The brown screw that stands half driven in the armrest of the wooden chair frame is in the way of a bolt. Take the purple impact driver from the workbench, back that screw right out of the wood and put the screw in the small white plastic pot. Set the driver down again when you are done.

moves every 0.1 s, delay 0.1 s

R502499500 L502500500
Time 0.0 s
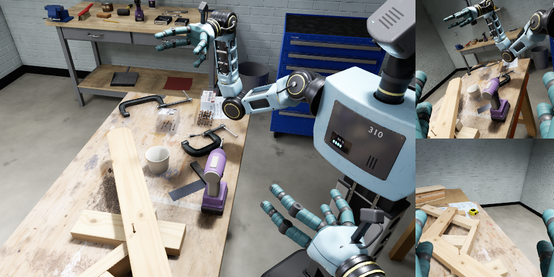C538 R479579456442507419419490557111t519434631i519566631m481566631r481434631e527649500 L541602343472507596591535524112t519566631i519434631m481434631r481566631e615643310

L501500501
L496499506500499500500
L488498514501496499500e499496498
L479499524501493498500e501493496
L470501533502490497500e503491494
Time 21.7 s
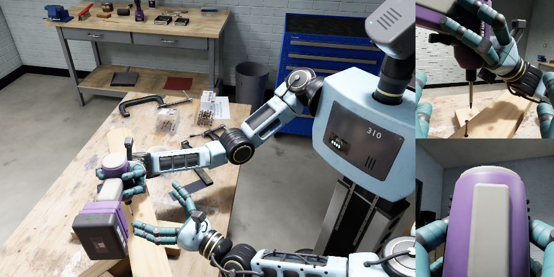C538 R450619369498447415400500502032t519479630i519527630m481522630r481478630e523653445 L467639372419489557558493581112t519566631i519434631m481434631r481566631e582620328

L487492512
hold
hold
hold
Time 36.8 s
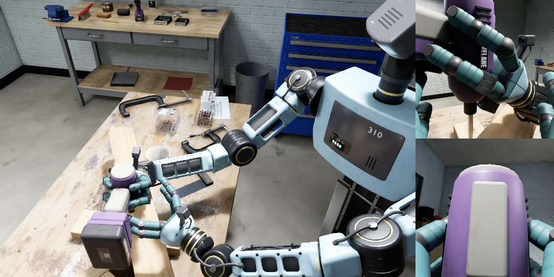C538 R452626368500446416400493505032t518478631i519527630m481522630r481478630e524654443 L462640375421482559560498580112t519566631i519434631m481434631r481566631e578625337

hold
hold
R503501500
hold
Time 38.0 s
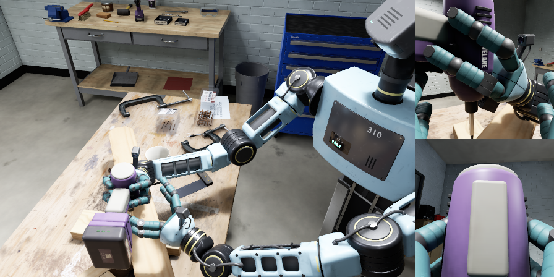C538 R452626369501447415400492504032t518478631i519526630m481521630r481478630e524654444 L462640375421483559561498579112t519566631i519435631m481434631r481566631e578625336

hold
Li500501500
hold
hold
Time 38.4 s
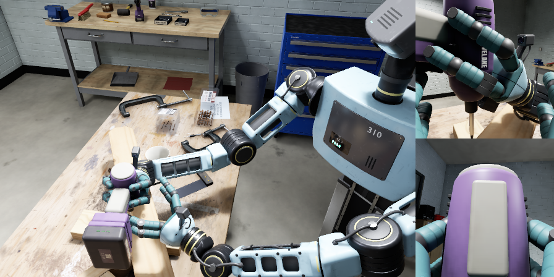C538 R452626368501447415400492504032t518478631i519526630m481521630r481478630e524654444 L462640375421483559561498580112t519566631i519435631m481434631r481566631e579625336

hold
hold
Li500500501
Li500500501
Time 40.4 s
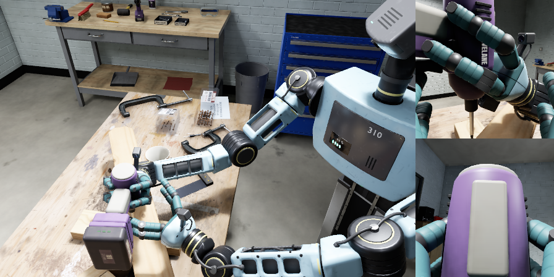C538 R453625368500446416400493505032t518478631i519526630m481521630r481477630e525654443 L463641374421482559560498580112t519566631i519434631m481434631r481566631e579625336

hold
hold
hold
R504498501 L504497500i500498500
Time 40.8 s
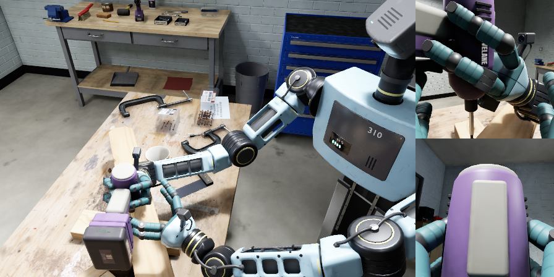C538 R453625368500446416400493505032t518478631i519526630m481521630r481477630e525654443 L462641374421482559560498580112t519566631i519434631m481434631r481566631e579625336

R504498500
L504496499
R504499500
R504499500t501520493i499469486m499468483r499525491
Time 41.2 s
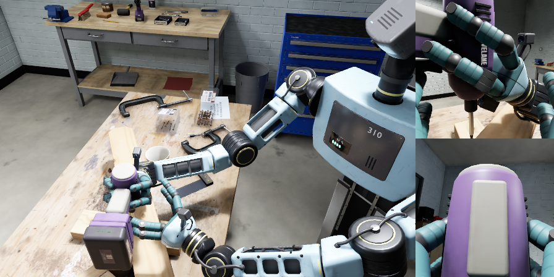C538 R453625367500446416400493505032t518478631i519526630m481521630r481477630e525655443 L463640374421482559560498580112t519566631i519434631m481434631r481566631e579625335

Ri499469486m499468483r499525491
Rt501519493i499469486m499468483r499525491 Li500499499
Ri499469486m499468483r499525491
Ri499469486m499468483r499525491
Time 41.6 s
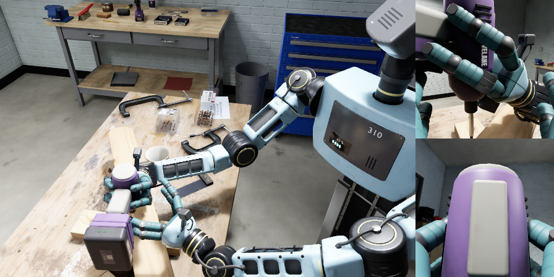C538 R453625367500446416400493505032t519478631i519526630m481521630r481477630e525655443 L463640374421482559560498580112t519566631i519434631m481434631r481566631e579625335

Ri499469486m499468483r499525491
Ri499469486m499468483r499525491
Ri499469486m499468483r499525491 L503497500i500499499
Ri499469486m499468483r499525491
Ri499469486m499468483r499525491
Ri499469486m499468483r499525491
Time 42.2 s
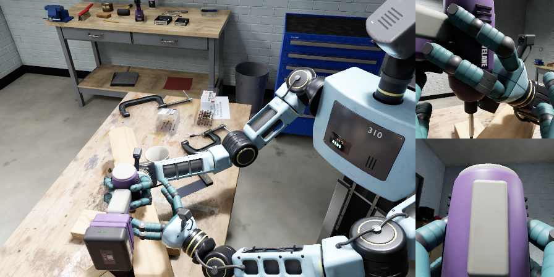C538 R453625367500446416400493505032t519478631i519526630m481521630r481477630e525655443 L463640374421482559560498580112t519566631i519434631m481434631r481566631e579625335

Ri499469486m499468483r499525491
Ri499469486m499468483r499525491
Ri499469486m499468483r499525491
Ri499469486m499468483r499525491
Li500498500
L502497501
hold
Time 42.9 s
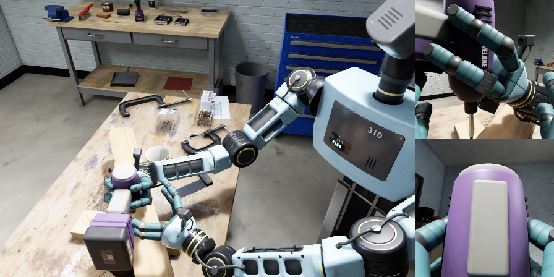C538 R453625367500446416400493505032t519478631i519526630m481521630r481477630e525655443 L463640374421483559560498580112t519566631i519434631m481434631r481566631e579625335

Li500499500
hold
hold
L502497500
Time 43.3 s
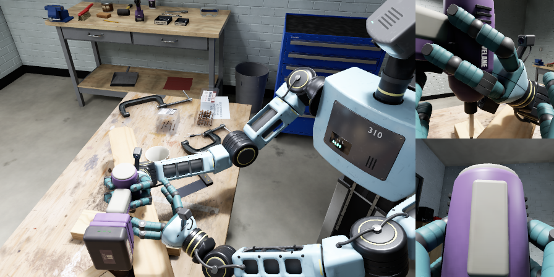C538 R453625367500446416400493505032t519478630i519526630m481521630r481477630e525655443 L463640374421482559560498580112t519566631i519434631m481434631r481566631e579625335

R503499501
hold
hold
hold
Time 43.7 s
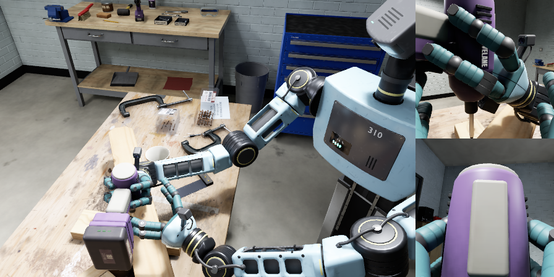C538 R453625367500446416400493505032t519478630i519526630m481521630r481477630e525655443 L463640374421482559560498580112t519566631i519434631m481434631r481566631e579625335

hold
hold
R503499501 L503499501
Li500499499
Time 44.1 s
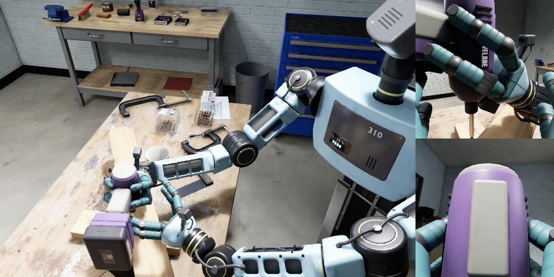C538 R453625367500446416400493505032t519478630i519526630m481521630r481477630e525655443 L463640374421482559560498580112t519566631i519434631m481434631r481566631e579625335

R503498501
L502499501
hold
R503498502
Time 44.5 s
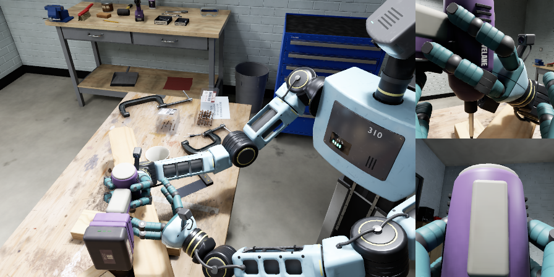C538 R453625367500446416400493505032t519478630i519526630m481521630r481477630e525655443 L463640374421482559560498580112t519566631i519434631m481434631r481566631e579625335

hold
hold
R503498501
hold
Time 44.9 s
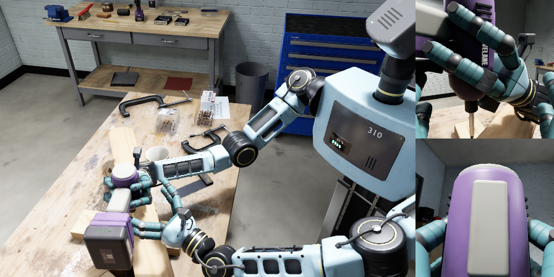C538 R453625367500446416400493505032t519478630i519526630m481521630r481477630e525655443 L463640374421482559560498580112t519566631i519434631m481434631r481566631e579625335

R503497501
L502499500
R502496501i499469486m499469484r499525491
R501495501 L501499501
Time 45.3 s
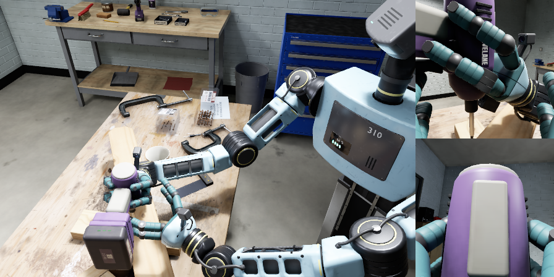C538 R453625367500446416400493505032t519478630i519526630m481521630r481477630e525655443 L463640374421482559560498580112t519566631i519434631m481434631r481566631e579625335

R501494501 L501498501
R501493501 L501497501
R502492501 L502496501i500498500
R503490501 L503495501
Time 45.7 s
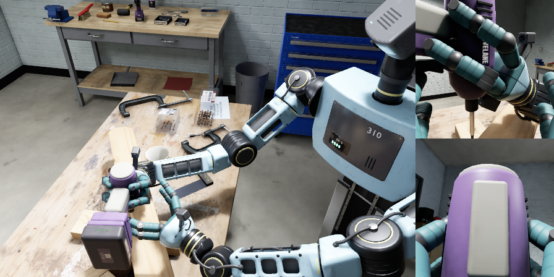C538 R452625367500446416400493505032t519478630i519526630m481521630r481477630e525654443 L462640374421483559560498580112t519566631i519434631m481434631r481566631e579625336

R504487500 L504493501
R504486500 L504492501
Li500501500
R504492500 L504496500
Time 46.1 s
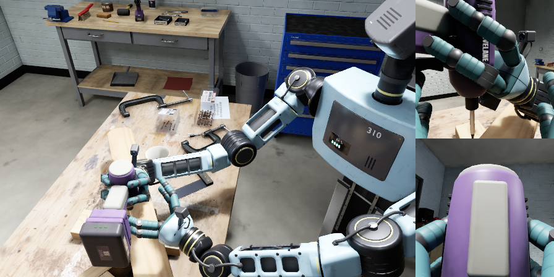C538 R452622368500445416400494505032t519478630i519526630m481521630r481477630e525654443 L461639374421482559560499580112t519566631i519432631m481434631r481566631e579624336

hold
L504498500
hold
hold
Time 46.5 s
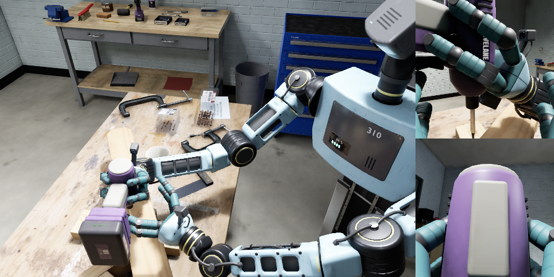C538 R452622368500446416400494505032t519478630i519526630m481521630r481477630e525654443 L461638374421483559560499580112t519566631i519434631m481434631r481566631e579624336

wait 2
R505494500 L505498501
R506494500 L506498501
hold
L505498500
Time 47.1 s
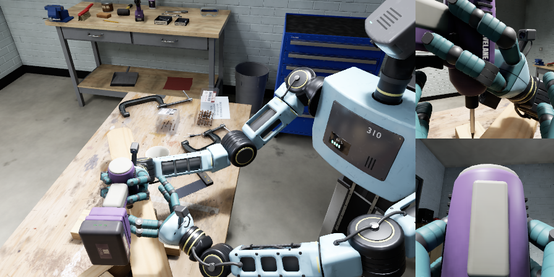C538 R452621368500445416400493505032t519478630i519526630m481521630r481477630e525654443 L462638374421483559560499580112t519566631i519434631m481434631r481566631e579624335

hold
hold
R504493500 L516504492
R504491500 L530510484e519499471
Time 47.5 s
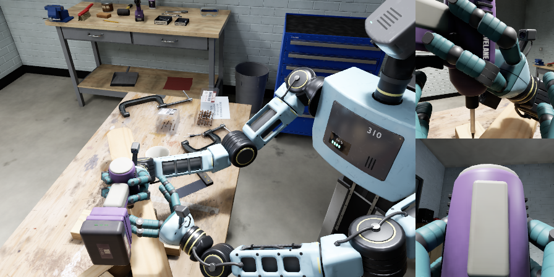C538 R453621368500445416400494505032t519478630i519526630m481521630r481477630e525654443 L462638374421483559560499580112t519566631i519434631m481434631r481566631e579624334

R504488500 L546514477500498499500
R505486499 L556515477499497499500
R505483499 L562512483499494497500
R506482502499500500500 L565508491498491496500
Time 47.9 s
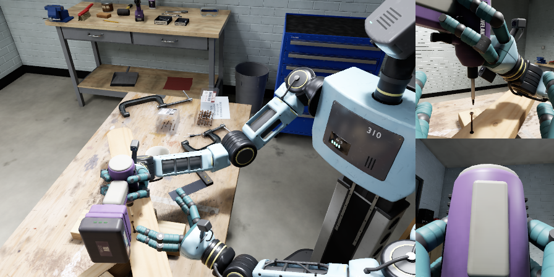C538 R453618367500446416400493505032t519478630i519526630m481521630r481477630e525654443 L478644366419484556557498582112t519566631i519434631m481434631r481566631e593625317

R513484512503501499500 L566504500497490495500
R521488523508501499500e510524529 L566501505496489495500e567541477
R527491530512502498500e511527541 L563498509496491496500e558530483
R528493531514501498500e508521545 L559498511496492496500e544503484
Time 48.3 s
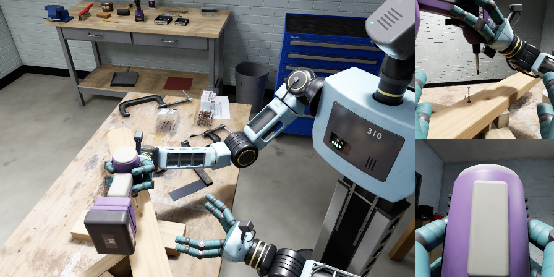C538 R457616373498453412400495506032t519478630i519526630m481521630r481477630e528661451 L498646365411491545545498589112t519566631i519434631m481434631r481566631e615637307

R528493529515501498500e506514546 L556498512496492496500
R529495530517501498500e504508550 L557499510496491495500
R530497532519502498500e503503555 L555501507497490494500
R532499534521502498500e503497557 L540502505498493495500
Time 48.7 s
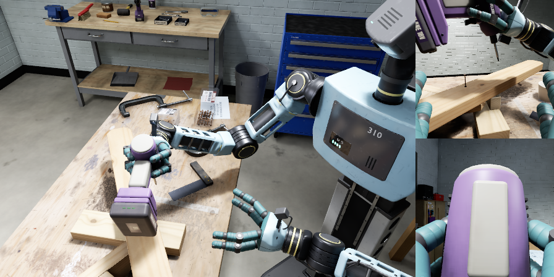C538 R466616383494473404400497507032t519478630i519526630m481521630r481477630e530665469 L516645368407497536536500593112t519566631i519434631m481434631r481566631e626629302

R533502534522502498500e503492557
R532505533522502498500e503487554
R530509532522502498500e504484551
R529513531522502498500e506482547
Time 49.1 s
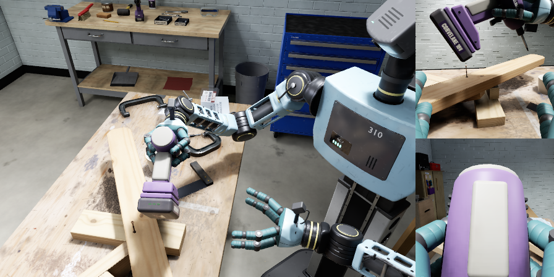C538 R476619394491499400400498509032t519478630i519526630m481521630r481477630e531662488 L521646369406500533533500594112t519566631i519434631m481434631r481566631e628627301

R529515531522502498500e507481543
R528517530523502497500e507480538 L503499500
R527519529523502497500e507480534
R526521528523503497500e507480530
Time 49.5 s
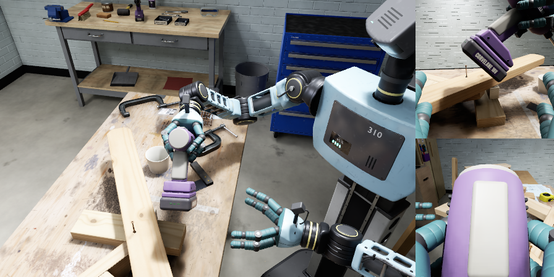C538 R485626404489526404401499511032t519478630i519526630m481521630r481477630e534655502 L521646369406500533533500594112t519566631i519434631m481434631r481566631e628627301

R525523527523503498500e507481527
R524524527523503498500e507481523
R523525526523502498500e506482520
R523526525523502497500e504482516
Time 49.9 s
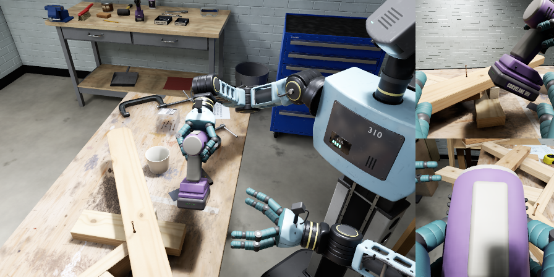C538 R493636412487551415401499514032t519478630i519526630m481521630r481477630e538650511 L521646369406500533533500594112t519566631i519434631m481434631r481566631e628627301

R522527524524502497500e502482515
R521528523524503497500e500481513
R520530522523503498500e501484511
R519534522520502498500e506492509
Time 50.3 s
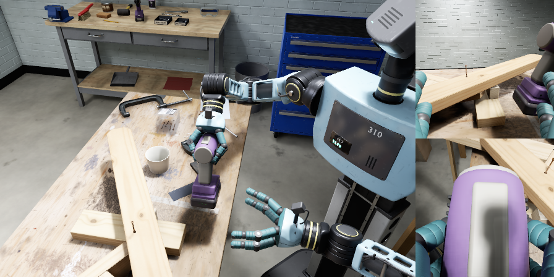C538 R500647420487572432401498517031t519478630i519526630m481521630r481477630e539645516 L521646369406500533533500594112t519566631i519434631m481434631r481566631e628627301

R518537521515501498500e514502507
R516539518510501499500e522510506
R513535514e524514503
R508522508e516508502
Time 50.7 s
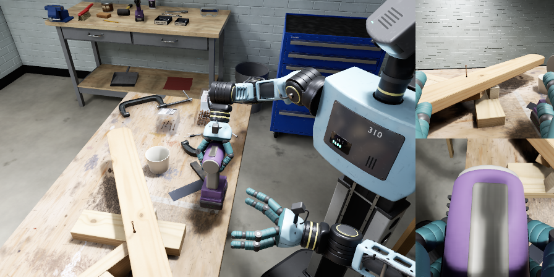C538 R504661426487581442402497518031t519478630i519526630m481521630r481477630e546648518 L521646369406500533533500594112t519566631i519434631m481434631r481566631e628627301

R505509504e506503500
Re499498500
hold
hold
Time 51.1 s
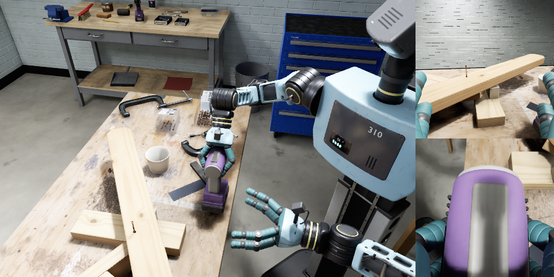C538 R505664427487581443402497518031t519478630i519526630m481521630r481477630e549649519 L521646369406500533533500594112t519566631i519434631m481434631r481566631e628627301

R502496501500500500500
hold
hold
L501499500
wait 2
